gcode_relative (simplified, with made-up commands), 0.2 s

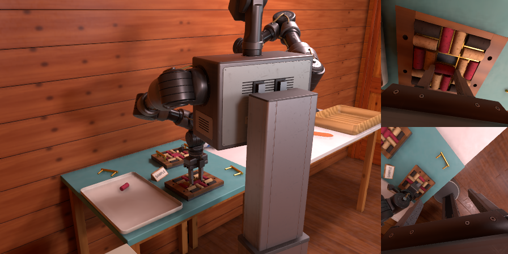R 379 -181 352, 0 0 -100, -27 -96 0, 110. L 405 33 42, 0 0 -100, 26 -97 0, 47. Base. Camera -851 641 766, 86 -40 -32, -43 -90 -1

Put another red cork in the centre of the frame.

T2 G91 G1 X0.1 Y-0.2 Z4.8 A0.1 B-0.1 C-0.1 S56.8
